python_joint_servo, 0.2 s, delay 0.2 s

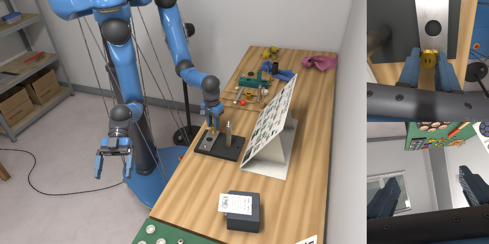R joints 63 -6 131 -8 -61 7, 279 -656 1039, 31 -85 -42, 94 34 0, 94. L joints -45 25 85 -1 -109 119, 436 -132 878, 2 1 -100, -96 27 -1, 26. Torso joints 680. Base. Camera 802 -1102 1717, -37 70 -61, 91 40 -10
right.servo_j([1.092, -0.097, 2.287, -0.135, -1.063, 0.123])
right.gripper.move(0.094)
left.servo_j([-0.781, 0.429, 1.484, -0.017, -1.907, 2.078])
left.gripper.move(0.026)
torso.move(0.680)
base.move(0.000, 0.000, 0.000)

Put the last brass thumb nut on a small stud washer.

right.servo_j([1.091, -0.098, 2.289, -0.135, -1.063, 0.123])
left.servo_j([-0.893, 0.581, 1.153, -0.008, -1.736, 2.341])
left.gripper.move(0.000)
base.move(0.000, 0.000, -0.001)
